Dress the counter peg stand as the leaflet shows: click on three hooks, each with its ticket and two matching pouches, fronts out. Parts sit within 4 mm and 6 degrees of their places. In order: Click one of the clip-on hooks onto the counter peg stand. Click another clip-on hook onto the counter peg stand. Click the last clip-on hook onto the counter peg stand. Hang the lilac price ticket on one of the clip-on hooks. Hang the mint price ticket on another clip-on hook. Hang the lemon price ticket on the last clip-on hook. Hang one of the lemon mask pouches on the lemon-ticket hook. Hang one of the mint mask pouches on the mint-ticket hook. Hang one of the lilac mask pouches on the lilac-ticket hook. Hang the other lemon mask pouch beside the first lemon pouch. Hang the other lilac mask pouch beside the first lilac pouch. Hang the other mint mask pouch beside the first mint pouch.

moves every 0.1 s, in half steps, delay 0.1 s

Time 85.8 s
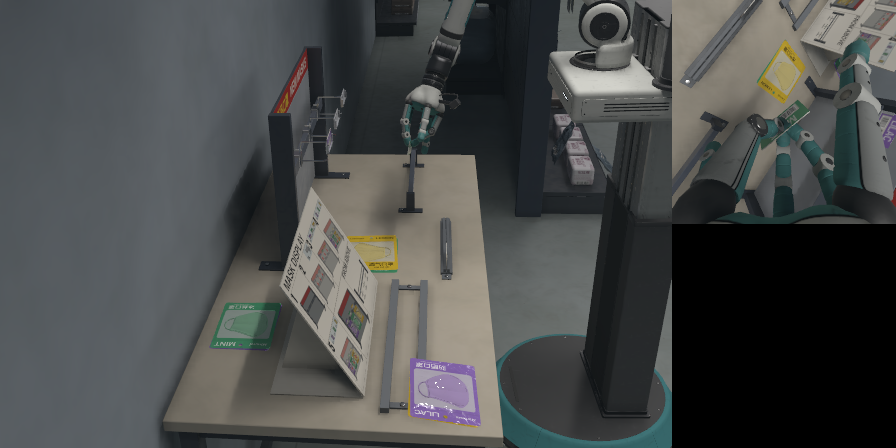C529 R540694724463580453408475530000t500494645i597469642m506506647r494506648l407469643e610554739

R433422525505488494500
R433422525510488493500
R430424526517488493500
R427428526522490494500r508491493l502501501
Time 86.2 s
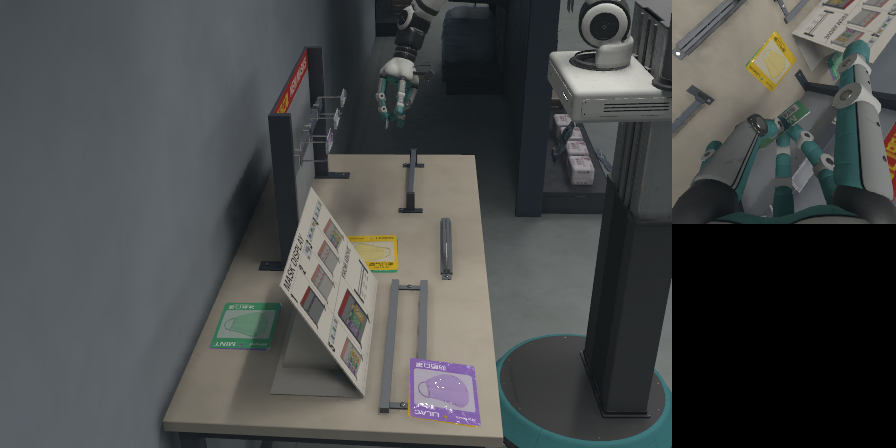C529 R523676730472587458404478518000t500494645i597469642m506506647r494506648l408470644e612552737

R424432527526494494500
R423436528528498495500
R419446528528502495500
R419464528527504497500
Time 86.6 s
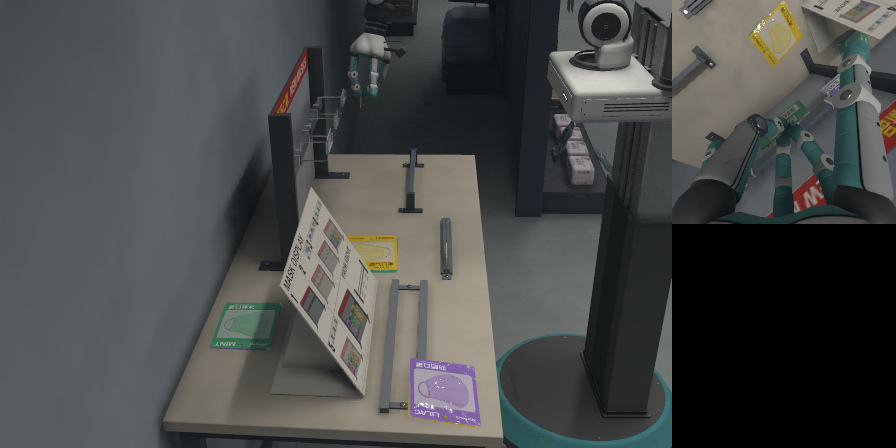C529 R508664736476594474403479513000t500494645i597469642m506506647r494506648l409471645e608554735

R430494526524506497500
R449522520519506494500
R472536512515504493500
R491536506509502494500
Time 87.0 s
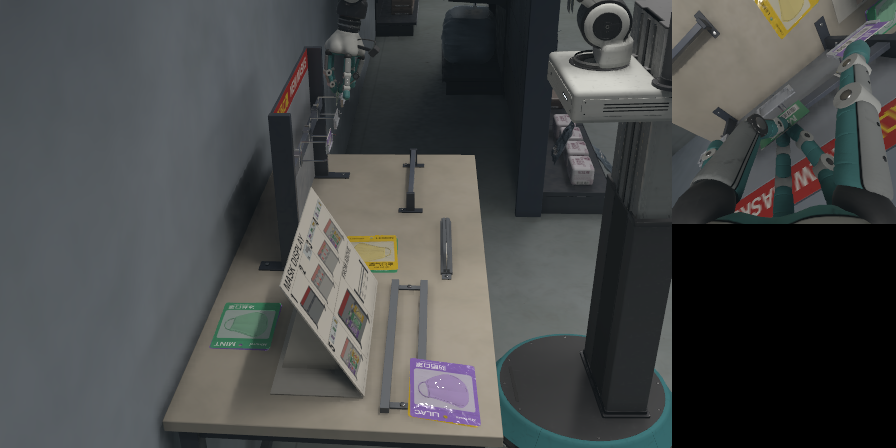C529 R495669741481598490403482514000t500494645i597469642m506506647r494506648l409471645e599562733

R502520501
R504506501
hold
hold
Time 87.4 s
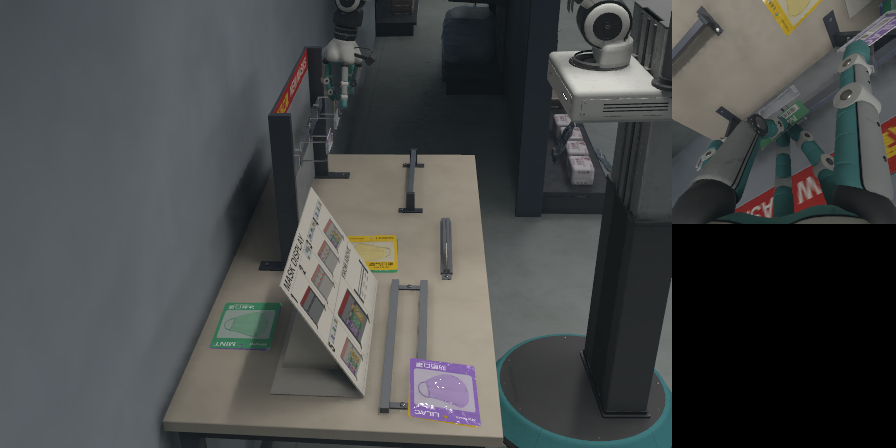C529 R495670740481598490402483514000t500494645i597469642m506506647r494506648l409471645e598563733

hold
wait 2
R503510500500498490500
R501520498500498483500
R498520499501498488500
